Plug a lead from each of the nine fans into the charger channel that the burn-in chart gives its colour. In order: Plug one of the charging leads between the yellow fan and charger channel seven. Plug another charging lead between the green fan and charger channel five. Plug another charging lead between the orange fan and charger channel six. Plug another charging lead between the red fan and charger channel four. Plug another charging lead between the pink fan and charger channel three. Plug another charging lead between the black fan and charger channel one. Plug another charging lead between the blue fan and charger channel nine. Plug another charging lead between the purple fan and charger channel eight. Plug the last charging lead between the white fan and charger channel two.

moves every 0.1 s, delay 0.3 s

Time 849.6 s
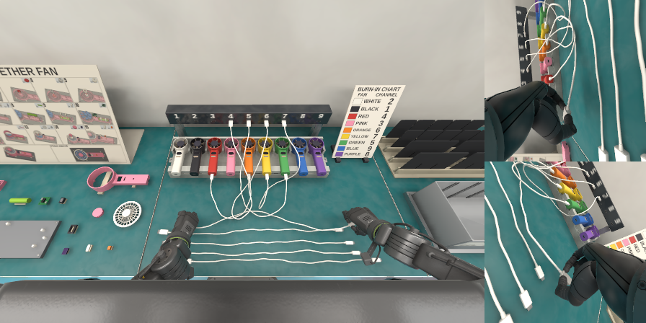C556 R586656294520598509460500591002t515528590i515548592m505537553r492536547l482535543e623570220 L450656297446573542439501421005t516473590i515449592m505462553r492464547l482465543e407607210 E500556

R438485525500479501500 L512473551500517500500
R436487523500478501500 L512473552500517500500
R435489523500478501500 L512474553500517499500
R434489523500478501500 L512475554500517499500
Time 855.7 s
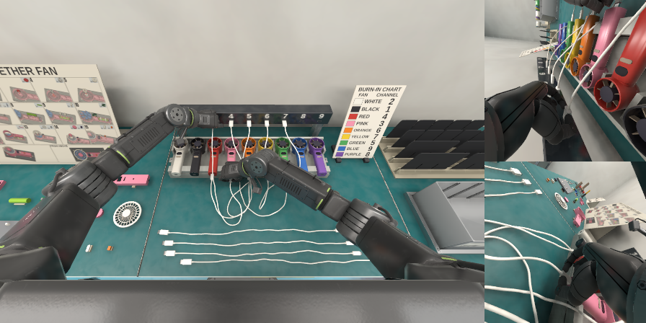C556 R488659336495598520400493507002t515528591i517548592m505537553r492536546l481535542e568607279 L471634385505575566400502505005t516473590i516449592m505462553r492464547l482465542e417588292 E500556

Rt501511495i501489493
Rt501513494i502488492
R501500502500499500500t501515493i503486491
R502500503500497498500t501516492i503485490
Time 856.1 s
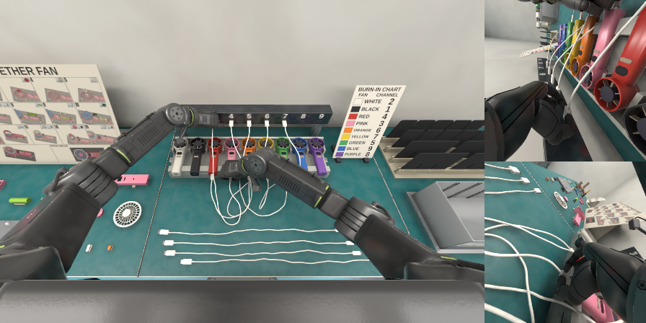C556 R488659338495598520400493507002t516528591i515548592m505537553r492536546l481535542e567607281 L471634385505575566400502505005t516473590i516449592m505462553r492464547l482465542e417588293 E500556

R502500505500494495500t501516491
R502500505
R502500505500497497500i503484489
hold
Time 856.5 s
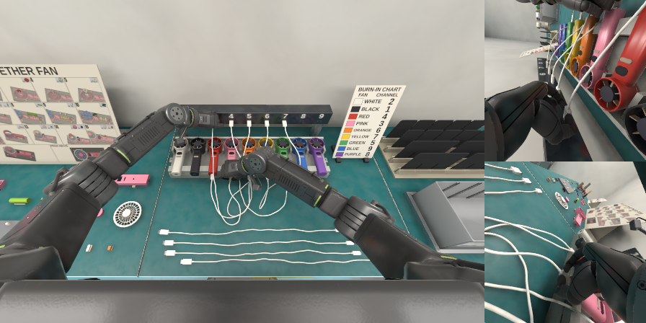C556 R488659338496598520400495504002t517528591i516548592m505537553r492536546l481535542e567606281 L471634385505575566400502505005t516473590i516449592m505462553r492464547l482465542e418588293 E500556

R502500503
hold
Rt499517491 Lt500483491i502517490
R502500504500497499500t499520488i505481486 L501500504500502501500t501479488i503519487
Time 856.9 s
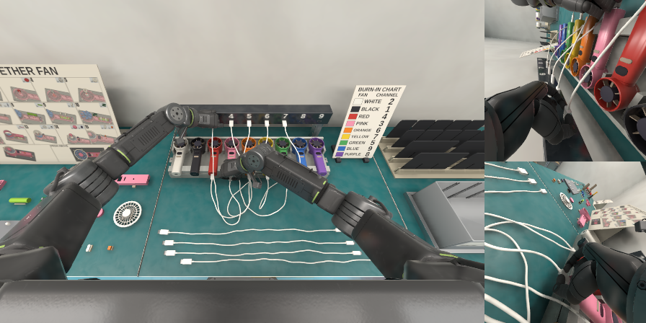C556 R488659338499598520400498500002t518528591i515548591m505537553r492536546l481535542e566605283 L471634386505575566400502505005t516473590i516449592m505462553r492464547l482465542e418588293 E500556

R503500506500493497500t499521487i505480485 L501500506500505501500i503520486
R502500507500493497500 L501500506500505501500t501479487
R502500506 L501500506
hold
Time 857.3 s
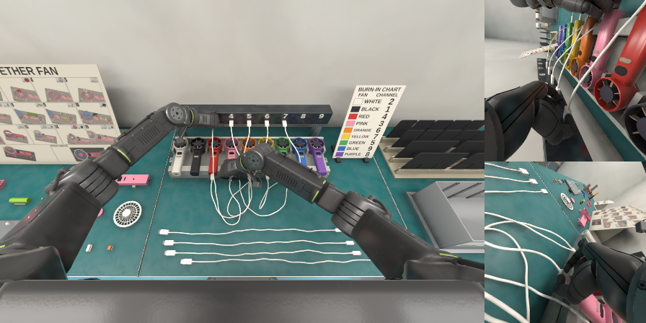C556 R488659339499598520400499498002t518528591i515548592m505537553r492536546l481535542e566605284 L471634386506575566400502507005t516473590i516449592m505462553r492464547l482465542e418588294 E500556

hold
R502500508500497499500 L502500507500501502500
R502500509500494498500 L503500509500502504500
L503501509500502504500
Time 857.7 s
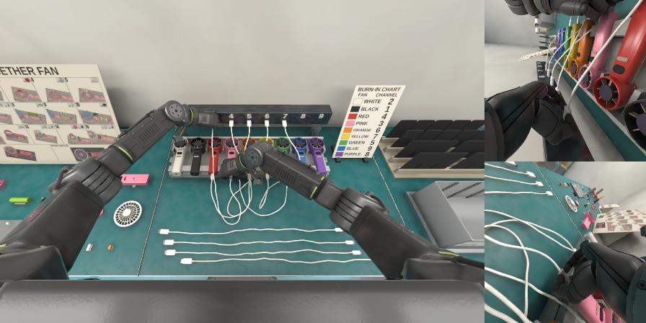C556 R488659339500598520400501493002t519528591i515548592m505537553r492536546l481535542e565604286 L471634386508575566401501510005t517473590i516449592m505462553r492464547l482465542e419587295 E500556

R502500508500497499500
hold
hold
Rt497521486i505480484
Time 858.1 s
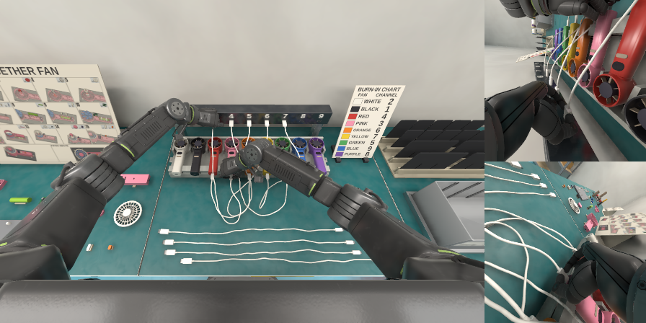C556 R488659340501598520401503488002t519528591i515548592m505537553r492536546l481535542e563602287 L471634388506575566401498512005t518473590i516449592m505462553r492464547l482465542e421586296 E500556

hold
Lt500481489i504518488
R501500504500498501500 L502500503t499491496i502509496
R500500506500495501500 L502500501t500501500i501500500
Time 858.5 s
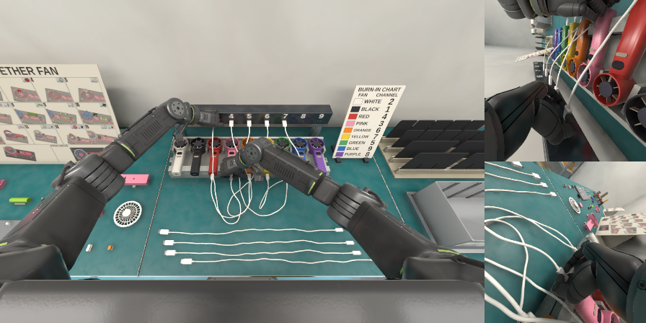C556 R489659341501598520401504487002t519528591i515548592m505537553r492536546l481535542e563602288 L471634387506575566401497512005t518473590i515449592m505462553r492464547l482465542e421586296 E500556

R500500507500495501500 L502501500t500501500i500499500
R500500506501497501500t496521486 L501501499t499502500i499498500
Rt499521486i505480486 L501500498t499502500i499497500
L501500499t499504501i499496500
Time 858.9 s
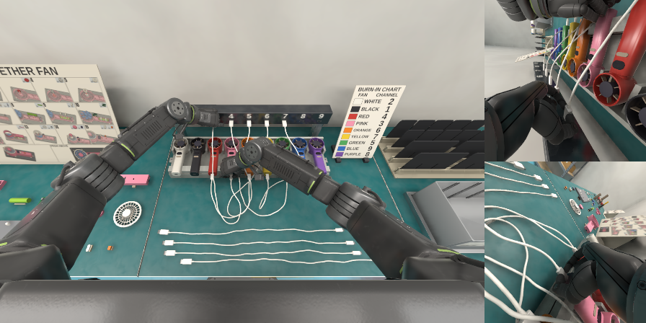C556 R488659341500598519401503485002t519528591i515548592m505537553r492536546l481535542e562602288 L471634387506575566401497512006t518474590i516449592m505462553r492464547l482465542e421586296 E500556

Lt498505501i499495500m500501504r500501503l501502502
Lt497503500i499497500m500502506l500502504
Lt498500500m500502506r500502506
Lm500500505r500501503l500500505
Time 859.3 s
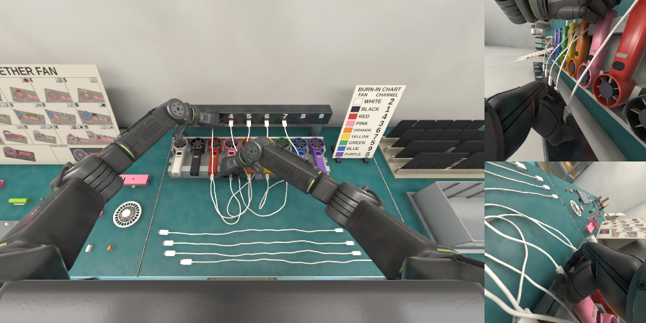C556 R488659341499598520402502482002t520528591i515548592m505537553r492536546l481535542e562602288 L472634387506575566401497512012t517478591i515445592m505462553r492464547l482465542e420586295 E500556

Lt499499500m500499504
L500500500r500500502l501500503
hold
L500500501m500500501
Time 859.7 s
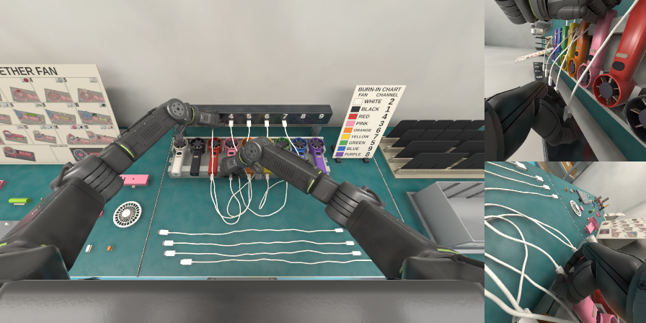C556 R488659341499598520402502482002t520528591i515548592m505537553r492536546l481535542e562602288 L472634386506575566401497512013t515479591i514443592m505464560r492466552l482467548e420586295 E500556

Lr500500502
hold
hold
R502500502t498515491i503486491
R502500501500500500500t500504498i501496498
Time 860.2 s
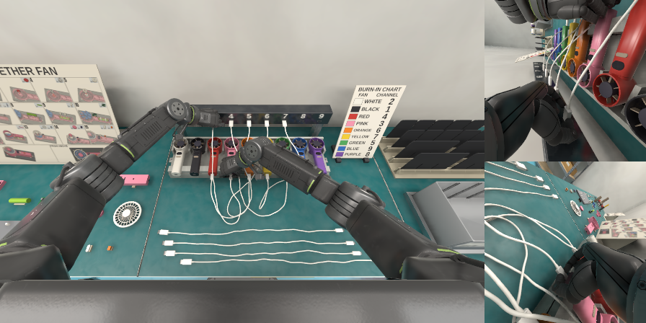C556 R488659341499598520402502482002t520528591i515548592m505537553r492536546l481535542e562602288 L471634387506575566401497512013t514479591i514443592m505463562r492466554l482467550e420586295 E500556

Rt500499500i500501500
R501500500t500498500
Rt499497500i499502500
Rt500497500i500502500
Rt498495500i499506500m500499502r500499501l500500501
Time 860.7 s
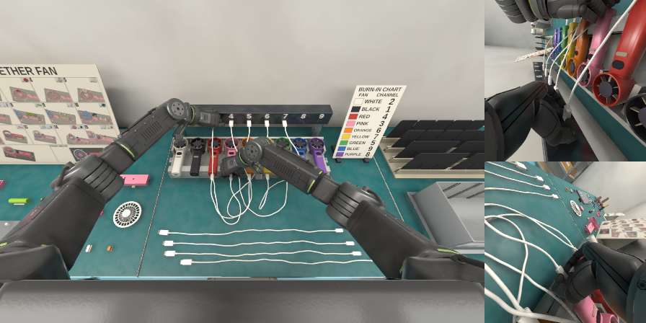C556 R488659341499598520402502482002t521528591i516548592m505537553r492536546l481535542e562602287 L472635387506575566401497512013t514479591i514443592m505463562r492466555l482467550e421586295 E500556

Rt496497500m500500505r500499503l500499503
Rt496499500m500500505r500498506l501498505
Rt497499500i500502500m500500505r500500504l501499503 Lt500501500i500499500
R500496497t498499500m500500505r500500502l501498503 L501496496
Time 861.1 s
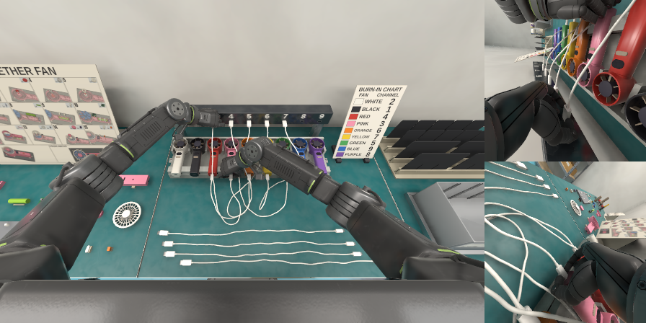C556 R488659340499598520402502482007t520524591i515552592m505537553r492536547l481535542e562602286 L471635386506575566401497512013t514479591i514443592m505463562r492466555l482467550e420586294 E500556

R501492496t498499500r500500502l501499502 L500493493i500499500
R502485493t498500500l500499502 L500487489
R504480491500502500500m500500501 L498484484501498500500e479494493
R512479487500506500500r500500502l500500501 L495486476501494500500
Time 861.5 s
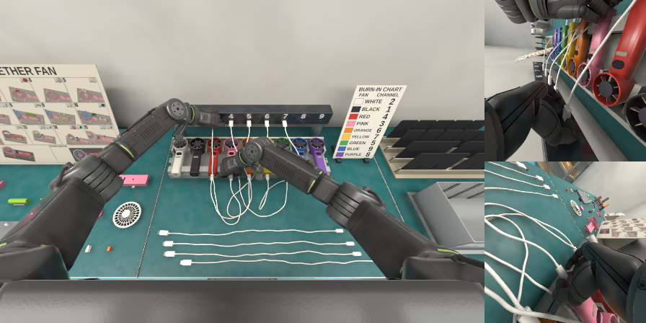C556 R488659340499598520402502482011t516523591i514556592m505537559r492535552l482534546e562602286 L471635386506575566401497512014t514479591i514442592m505463562r492466555l482467550e420586294 E500556

R520481484500511500500l500500501 L491491468500489500500
R530484480500516500500 L488497461500485500500
R537486477500519500500r500500501 L485501456500481500500
R541488476500521500500 L484504453500479499500
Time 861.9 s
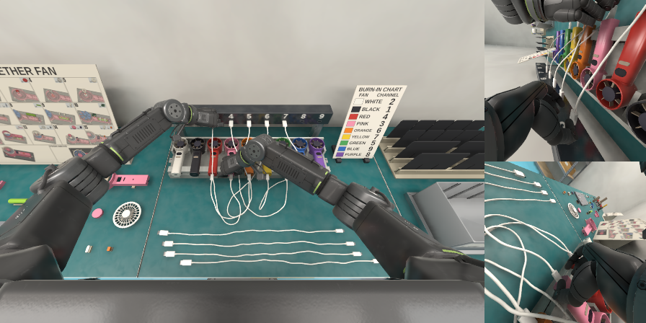C556 R489654338499598520401502484012t514522591i514556592m505537562r492534553l482532549e567601285 L471630382505575566401497511014t514479591i514442592m505463562r492466555l482467550e412585291 E500556

R542489476500522501500 L484504453501478499500
R543492475500522501500 L483505454501478499500
R543496475500522500500 L482504455501478500500
R543500476500522500500 L481505454501478500500
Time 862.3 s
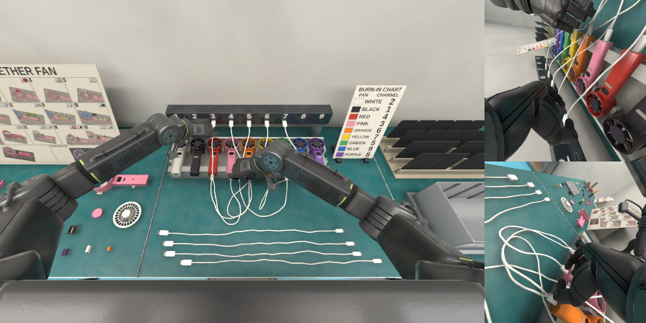C556 R500648332503598520400503503012t514522591i514556592m505537562r492534555l482532550e582603277 L466630369491575566400496491015t514480591i514442592m505463562r492466555l482467550e400586280 E500556

R543504476500522500500 L481505454501477500500
R544505475500522500500 L481507455501477500500
R544507474500522499500 L482510456501477501500
R544507475500523499500 L483513456500477501500
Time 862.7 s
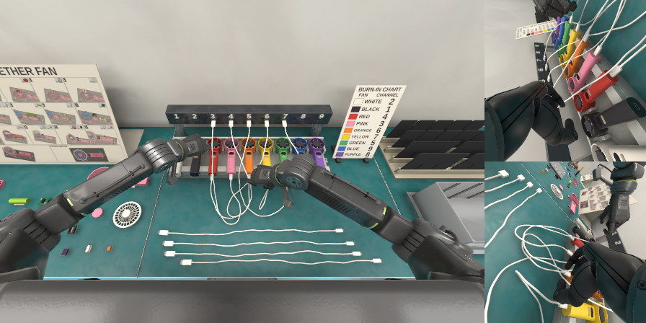C556 R517646322508598519406502533012t514522591i514556592m505537562r492534555l482532550e595603264 L458632351473574561407498463015t514480591i514442592m505463562r492466555l482467550e394593265 E500556

R543507475500523499500 L484516456500477501500
R543507475500522500500 L484518456500477500500
R543506475501522500500 L484519456500477501500
R544506475501522499500 L484520456500477501500
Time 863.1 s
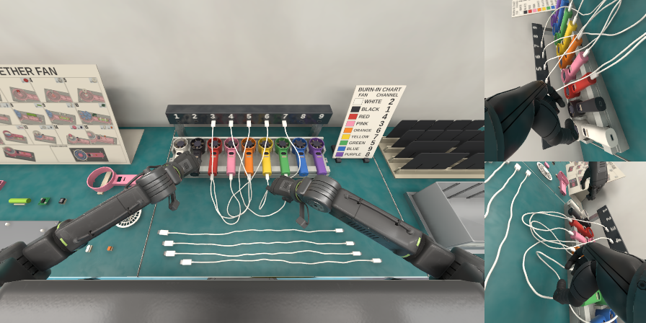C556 R532648314513598516418501557012t514522591i514556592m505537562r492534555l482532550e605600249 L451635335458574553421499439015t514480591i514442592m505463563r492466555l482467550e393599252 E500556

R544507475500523499500 L485520457500478501500e517516458
R543507475500523499500 L485520457500478501500e524517450
R543507475500523499500 L485520456500477501500e531517444
R543507475501522499500 L484520455500477501500e536514441
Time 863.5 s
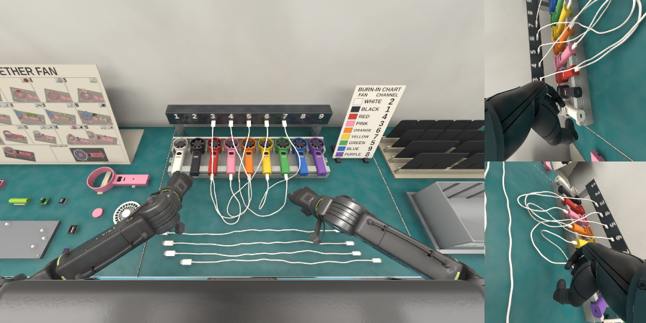C556 R548650305516598513437500577012t514522591i514556592m505537562r492534555l482532550e612594235 L445641319445574540440499420015t514480591i514442592m505463563r492466555l482467550e395603239 E500556

R542509477501522499500 L484520456500477501500e541511441
R540514482500521499500 L483523460500478501500e545508445
R538519487500521499500 L483526467500479501500e548506452
R534523493500520499500 L483531477499481501500e550507464
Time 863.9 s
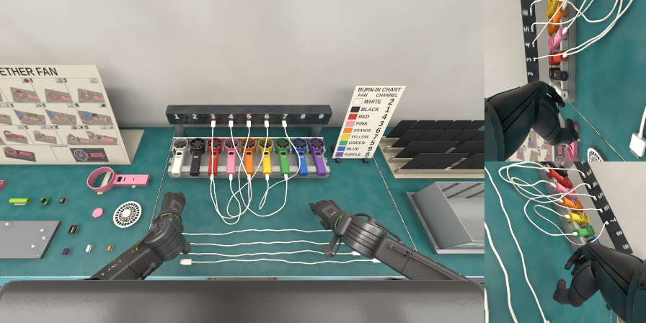C556 R563652297519598508461500592012t514522591i514556592m505537562r492534555l482532550e617586224 L440648304437574525464500407015t514480591i514442592m505463563r492466555l482467550e404609220 E500556

R530525497500519499500 L484533487499484501500e543508480
R523522499500515499500 L488529494499487501500e530507493
R516516499500510500500 L491522497499491501500
R509508500500506500500 L495513499
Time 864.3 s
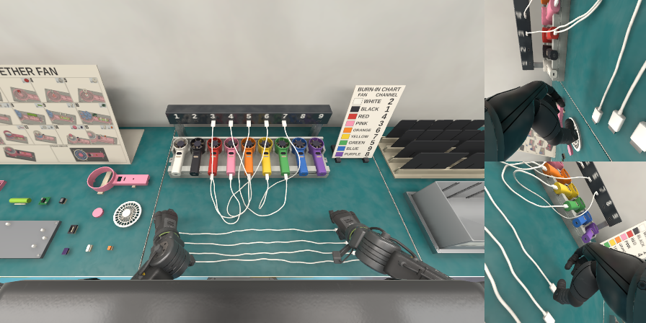C556 R575657292520598504482500598012t514522591i514556592m505537562r492534555l482532550e616583216 L434654293433574511486501401015t514480591i514442592m505463563r492466555l482467550e419611203 E500556

hold
hold
R499500499
hold
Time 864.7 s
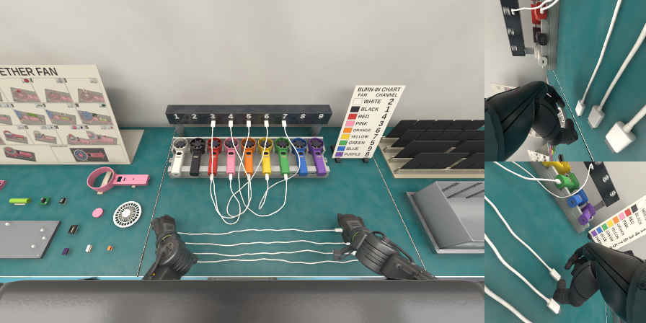C556 R583664291520598500499500600012t514522591i514556592m505537562r492534555l482532550e613587213 L430664290431573500501501400015t514480591i514442592m505463563r492466555l482467550e427613202 E500556

R499501500 L499500500
R497504502 L495501503500501499500
R496509504 L489503507500503499500
R495513504 L483505511500505500500
R496515504 L479507514500506500500
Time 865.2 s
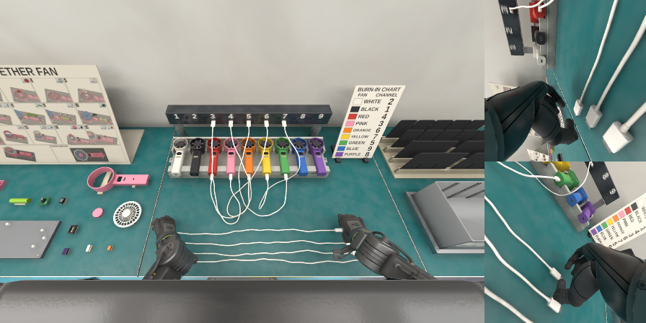C556 R583665291521598500500500600012t514522591i514556592m505537562r492534555l482532550e613587212 L430664290432573500501500400015t514480591i514442592m505463562r492466555l482467550e427613202 E500556

R497513502 L482510512500505500500
R499509501 L488512508
R500505500 L494511502500502500500
R500502500 L498508498
